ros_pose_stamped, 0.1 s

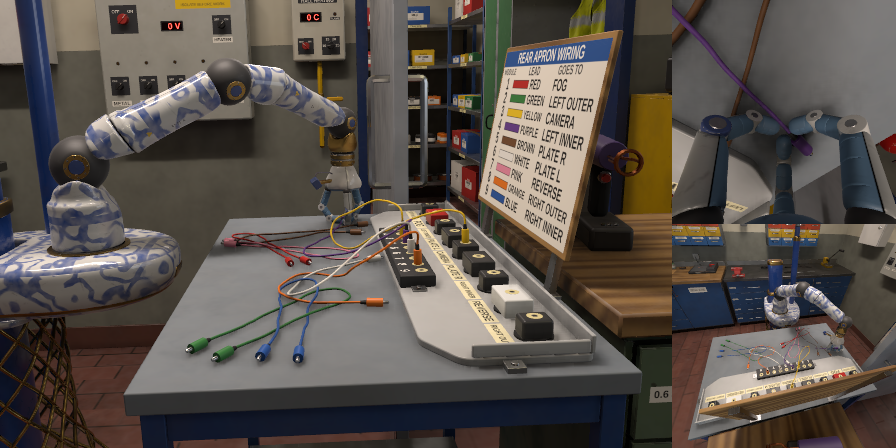R 593 273 849, -1 0 -100, -18 98 1, 13, tips 0 -14 132, 13 7 132, -13 7 132. Base. Camera 518 -1267 1203, 3 97 -22, 100 -4 -3
pose: {position: {x: 0.5930, y: 0.2728, z: 0.8490}, orientation: {x: 0.093, y: -0.996, z: -0.003, w: 0.004}}
gripper: {position: 0.0133}
thumb: {thumb_x: 0.0000, thumb_y: -0.0144, thumb_z: 0.1321}
index: {index_x: 0.0129, index_y: 0.0075, index_z: 0.1323}
middle: {middle_x: -0.0127, middle_y: 0.0073, middle_z: 0.1322}
base: {forward: 0.0000, left: 0.0000, turn_left: 0.000}

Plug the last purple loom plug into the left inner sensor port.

pose: {position: {x: 0.5926, y: 0.2737, z: 0.8469}, orientation: {x: 0.092, y: -0.996, z: -0.002, w: 0.005}}
gripper: {position: 0.0060}
thumb: {thumb_x: 0.0000, thumb_y: -0.0109, thumb_z: 0.1322}
index: {index_x: 0.0089, index_y: 0.0055, index_z: 0.1324}
middle: {middle_x: -0.0087, middle_y: 0.0053, middle_z: 0.1322}
